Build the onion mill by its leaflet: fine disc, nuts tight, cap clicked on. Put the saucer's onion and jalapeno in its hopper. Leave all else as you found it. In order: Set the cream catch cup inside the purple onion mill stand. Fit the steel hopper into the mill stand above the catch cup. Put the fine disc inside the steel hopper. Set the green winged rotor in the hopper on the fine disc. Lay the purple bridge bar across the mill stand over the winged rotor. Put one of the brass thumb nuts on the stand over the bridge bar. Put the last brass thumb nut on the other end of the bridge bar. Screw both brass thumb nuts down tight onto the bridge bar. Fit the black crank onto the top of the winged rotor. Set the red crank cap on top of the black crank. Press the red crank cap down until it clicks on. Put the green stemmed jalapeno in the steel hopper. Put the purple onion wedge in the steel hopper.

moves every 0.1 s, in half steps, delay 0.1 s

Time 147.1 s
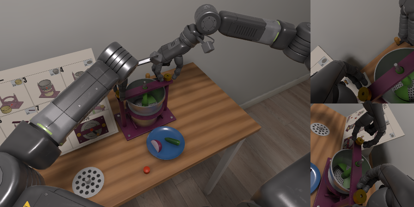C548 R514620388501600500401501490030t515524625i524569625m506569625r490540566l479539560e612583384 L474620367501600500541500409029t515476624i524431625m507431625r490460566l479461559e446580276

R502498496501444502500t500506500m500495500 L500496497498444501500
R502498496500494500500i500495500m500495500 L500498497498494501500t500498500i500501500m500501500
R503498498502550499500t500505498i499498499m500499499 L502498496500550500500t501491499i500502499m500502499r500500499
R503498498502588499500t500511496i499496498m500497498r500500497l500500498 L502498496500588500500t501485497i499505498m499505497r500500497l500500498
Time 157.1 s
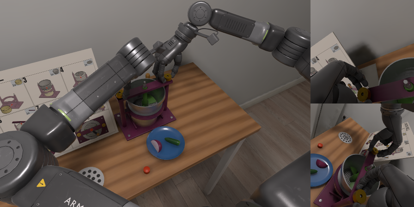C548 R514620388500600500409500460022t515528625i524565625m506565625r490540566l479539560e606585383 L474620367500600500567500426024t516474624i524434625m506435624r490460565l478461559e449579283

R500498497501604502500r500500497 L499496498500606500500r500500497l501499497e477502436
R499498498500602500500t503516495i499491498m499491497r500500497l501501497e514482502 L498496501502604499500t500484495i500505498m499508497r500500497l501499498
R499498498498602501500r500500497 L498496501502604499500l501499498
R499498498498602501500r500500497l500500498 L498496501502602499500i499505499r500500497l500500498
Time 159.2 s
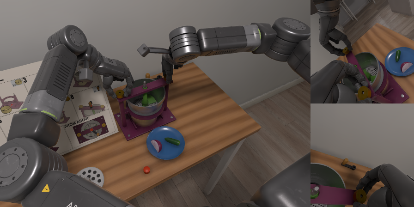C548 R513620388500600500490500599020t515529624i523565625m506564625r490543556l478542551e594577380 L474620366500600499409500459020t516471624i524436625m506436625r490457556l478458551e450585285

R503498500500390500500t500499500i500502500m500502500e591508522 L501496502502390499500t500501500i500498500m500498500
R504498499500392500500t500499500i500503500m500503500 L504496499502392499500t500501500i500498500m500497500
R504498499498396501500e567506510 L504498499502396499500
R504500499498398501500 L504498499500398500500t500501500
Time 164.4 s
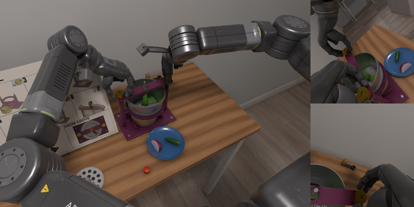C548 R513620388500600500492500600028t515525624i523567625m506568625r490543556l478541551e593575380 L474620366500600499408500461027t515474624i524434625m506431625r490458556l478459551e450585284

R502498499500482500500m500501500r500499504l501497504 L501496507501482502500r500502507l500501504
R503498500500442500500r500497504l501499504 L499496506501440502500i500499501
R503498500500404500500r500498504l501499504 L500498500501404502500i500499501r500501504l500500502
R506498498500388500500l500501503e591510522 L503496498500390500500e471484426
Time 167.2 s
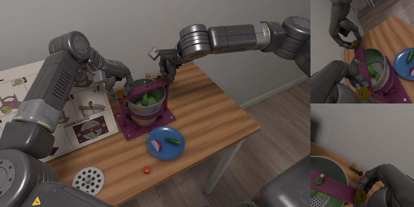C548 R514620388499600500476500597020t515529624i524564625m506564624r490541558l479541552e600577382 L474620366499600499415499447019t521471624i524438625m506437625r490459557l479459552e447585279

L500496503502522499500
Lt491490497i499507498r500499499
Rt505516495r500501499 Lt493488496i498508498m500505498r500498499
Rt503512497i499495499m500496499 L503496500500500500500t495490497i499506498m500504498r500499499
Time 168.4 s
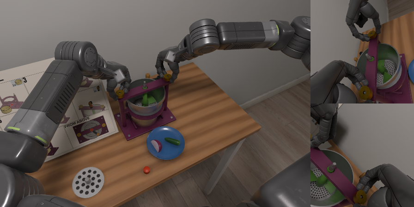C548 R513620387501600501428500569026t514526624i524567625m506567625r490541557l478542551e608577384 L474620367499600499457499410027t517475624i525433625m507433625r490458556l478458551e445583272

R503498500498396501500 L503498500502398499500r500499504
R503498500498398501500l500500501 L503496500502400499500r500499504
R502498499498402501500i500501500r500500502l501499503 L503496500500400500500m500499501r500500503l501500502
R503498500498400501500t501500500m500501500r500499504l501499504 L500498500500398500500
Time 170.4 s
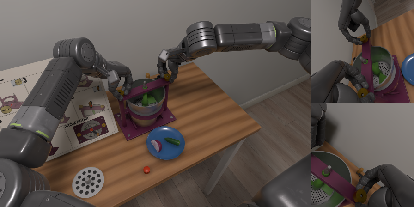C548 R514620387500600499454500589019t511530624i525564625m506565625r490540559l479539553e605578383 L475620366500600499430499429011t526465622i523440623m506438624r490459558l479459553e446584275

R499496498502566499500 L492494506504568499500
R497498500500528500500t511515496i498492498m500495498r499501498l500501499
Rt514515496 Lt487494499i499504500m500506499r500498499l500499499
hold
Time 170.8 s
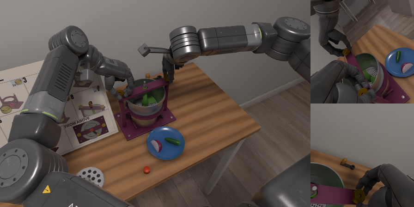C548 R514620388500600500492500600017t509531623i524565625m506562624r490542557l479541551e593576380 L475620366500600500408500461007t530461621i524440624m506438624r490459556l479459552e450586285

R500498500500500500500t514514496m500498499r500502499l500501500 L500498500500500500500t487497499i499503499m500505498
hold
Rm500499500 Lt487496499i500502499
Rt512514496i498492498m500498500
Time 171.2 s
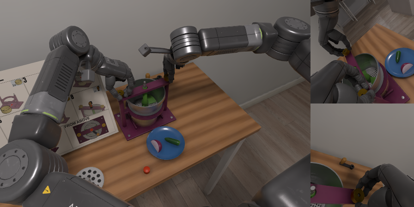C548 R515620388500600501493499600017t511531624i524565625m506560623r490543556l478542551e594577380 L475620366500600500408500461007t530462621i523441624m506439624r490457556l478458551e450586284

R500498500500500500500 L500498500
hold
Lt488495499i499503500m500506498
hold
Lt489495499m500507498
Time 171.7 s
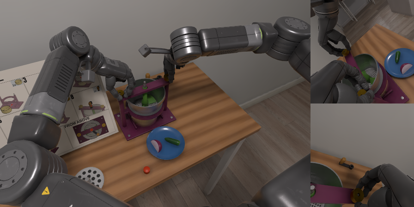C548 R515620388501600501493499600016t512531624i524565625m506559623r490543556l478542551e594576380 L476620365500600500408500461005t528461622i523442624m506438625r490457556l478458551e449586284

Rt506508499i499495499 Lt493497499m500506498r500500501
Rt500501500i500499500 Lt492503501i501496501m500501500r500501502l500500502
Rt500499500i500501500m500501500 Lt491512502i501490501m501494500r500501505l501503505
Rt501499500i500502500m500502500 Lt491514502i501489501m501492500r500502506l501502507
Rt502498500i500503500m500503500 Lt489514502m501493500r500501504
Rt502498500i500503500m500504500 Lt488509500l500500504
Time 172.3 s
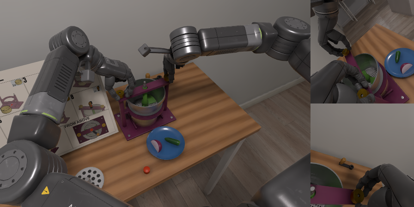C548 R515620388501600501493499600019t510529624i524566626m506560623r490543556l478542551e594576380 L475620365500600500408500461022t524471624i523434625m506433625r490459561l479461556e449586284

Rt503497500i500503500m500504501 Lt493503500i500498500m500499500r500500502l500500502
Ri500501500 Lt498499500i500498500
Rt502498499m500501500 Lt502498500r500500502
Rt501499500m500503500r500498502l500499502 L503498498t502498500r500500502
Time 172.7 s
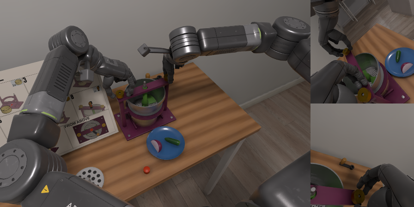C548 R514620388501600501493499600027t513525624i524570626m506564624r490543556l478542551e593576380 L475620366500600500408500461033t513478624i524431625m507430625r490459564l478461559e449586284

R502498499500498500500t501500500m500504501r500499504l500499503 L500498500500498500500t501497500i500501500r500501502
R496498498498494501500r500498507l501498506 L498496504500494500500t501493499i500503500m499503500r500500499l500500499
R495498497498472501500t501500501m500502501 L495494507500474500500t501488497i499506499m499506498r500500497l501500497
R496498498498436501500r500500503l500500503 L497494505498440501500t500501500i500499500m500500501r500500501l501500500
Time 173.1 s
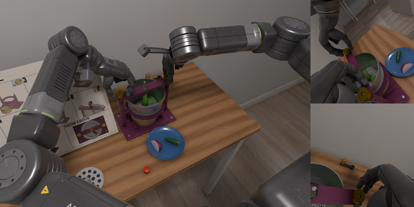C548 R514620388500600501491499600029t514525624i524569626m506568625r490542560l478540555e593576380 L475620366500600500408500460028t515474624i524431625m506431625r490460565l478461559e449586284

R503498500498408501500t501500500r500500502l500500502 L501496502498408501500t499504501m500497501r500500502l500500501
R506496501498394501500r500500502e587510520 L504496499501394502500t499505501e474484432
R504496499501408502500t501506500i499495500m501496500r500499503l501499502 L506496498503408500500t499498500i500504500m500505500
R502496499501446502500t500505500i499494500r500499502 L503496498502448499500t500495500i500509500m500505500
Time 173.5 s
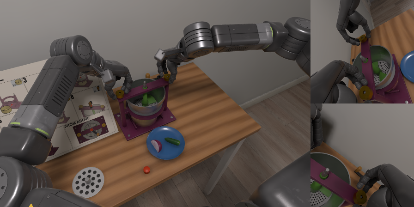C548 R513620388501600499444501583029t515525624i524569626m506569625r490541564l478539558e605578383 L474620367499600499440499420030t515476624i524431625m506431625r490460566l479461559e445585274

Rt500505500i500494500m500495500 Lt500495500i500504500m500505500
R500500500498502501500t500501500i500499500m499500500 L500498500499502498500t501500500i500504500m500505500
R502500499498516501500t501510497i499496498m500496498r500500499l500500499 L503498500500514500500t501491498i499503499m500504499r500500499
R503498498500540500500t502522493i499491497m500492497r500500497l500500498 L503498500500538500500t502480494i499509497m500507496r500500497l501500498
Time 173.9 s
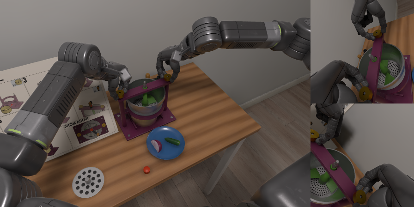C548 R513620388500600500426500567022t515527625i524564626m506565625r490540566l479539560e610579384 L474619367500600500459500409023t514474625i524436625m506437626r490459566l478461559e444583271

R502498499500560500500t503530489i498487496m500488495l501500497 L502500499500560500500t503470489i498513495m500511494
R500498500500572500500t504527490i498487496r500500497e446486490 L502498499500574500500t503472490r500500497l501500497
R501498502500574500500t507528490i498487496m499486494r500500497l501501497 L503498500500576500500t501472490i498514496m499511496r500500497
R504496502502576499500r500500497 L504498499500576500500t497474491i498516495r500500497l500500498e525500560
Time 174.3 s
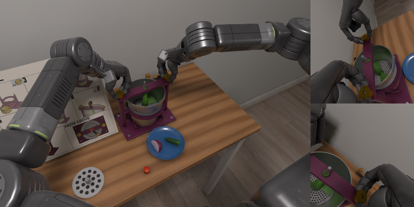C548 R513620387500600499452500588018t510530624i524562625m507565625r490540563l479539557e603578383 L474620367500600500432500427018t519471624i524436625m506439624r490460563l479461557e446585276

R506496501502566499500t513528489i498490496r500500497l500500498 L506498498500564500500t494474490m500509496r500500497l500500498
R506496501502540499500t515529489m498485494r500500497l500500498 L506496498500540500500
R507496499500516500500t517529489l500500498 Lt490475490i497517494r500499497l500499498
R506496501
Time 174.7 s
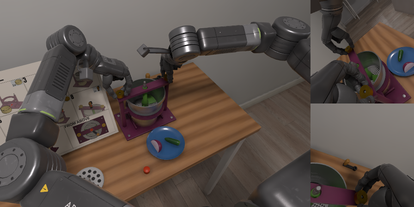C548 R513620388500600500490500600017t506530623i525561625m506564625r490540559l479539554e593576380 L474620367501600500409500459017t523470624i524435626m505441624r490460559l479460554e450585285

Rt517528489i496488496m500487494r500501498l500501499 L505498496501502502500t489474490l500499498
Lt488474490m501507497r499499498l500499498
Rt518528489m500488495l500501499
Rr499501499l500501499 L503498498500500500500t486474489r500499499l500499499
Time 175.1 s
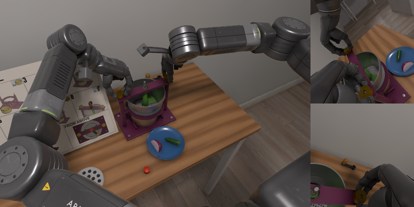C548 R513620388500600500492500600017t508531623i524563625m505563625r490541557l479540552e593577380 L474620367500600500408500461017t523470624i523435626m505441624r490459557l478459552e450585285

hold
Rt518529488i497486495r500502499l500501499
Lt485474489r499499500
Rt519529488 L502498499500500500500
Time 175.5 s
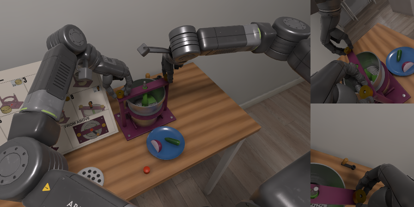C548 R514620388500600500492500600017t509530624i524563625m505563625r490542556l478541551e593577380 L474620367500600500408500460017t521470624i523435626m506440624r490458556l478458551e450585285

hold
Lt496477491
L501496494t514485495i498514496m499507496
Lt515489497i498515495m499509496
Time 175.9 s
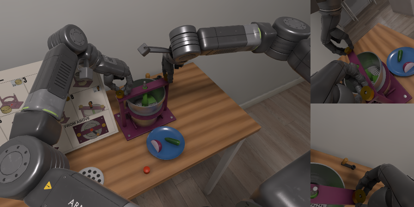C548 R514620388500600500491500600017t511530624i524563625m505561624r490543556l478542551e593577380 L474620368501600500408501460000t501454617i523438625m506444623r489457556l478458551e450585286

Lt512494499
Ri497484495m500491496 Lt512494498i498514495
Rt514523492i497488496m500493497 Lt511495498m500508497
R499498498501498502500t505508498i499496499m500498499 L495498491498496501500t509503501i499509497m500503499r500501502l500501501
R497498500501488502500t500499500i500501500m500501500 L497498490498486501500t509517505i500499499m500493501r500501504l501501503
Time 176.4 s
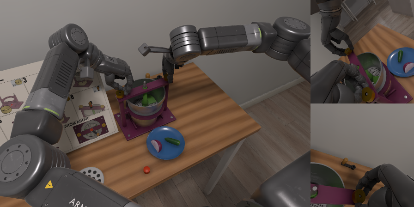C548 R514620388500600500491500600018t511530624i524563625m505561624r490543556l478542551e593577380 L475619368501600500408501461000t505449616i523440625m506443625r489457556l478458551e450585286

R499498498500454500500m500501500 L495498491500454503500t508527507i500491500m500486502r501503507l501503506
R498498497500418500500t501499500i500502500m500502500 L494498489500418503500t508529508i500490501m500487502r500502507l501502507
R501498494500396500500t502499500i500503500m500503500e586508521 L494502487498394501500t511531508
R499498496501396502500t504502500i499497500m501499501r500497510l501497509 L497508487499394498500t512516507i500501500m500504499r500500503
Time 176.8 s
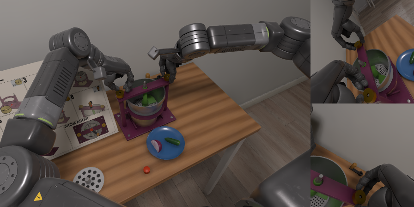C548 R514620388500600500458500591023t511526624i524565625m505563624r490543556l478542551e600577382 L474618368499600500427500432016t506462618i524432625m506430627r490460564l479461558e448585280

R500496497501428502500t504507499i499497499m501499500 L499512493500428497500t509511505i500506500m500507500e486488460
Rt504518496i499491498m500493498r500499506l501499505 Lt502501501m500507499
R500498497500494500500t503529490i498488496m500489495r500501498l500501498 L501498502500496500500t499500500i500505500m500505500
R500498497500506500500t503529490i498487496m500488495r500500497l501500497 L502498499500506500500t499496499i500501499m500502499
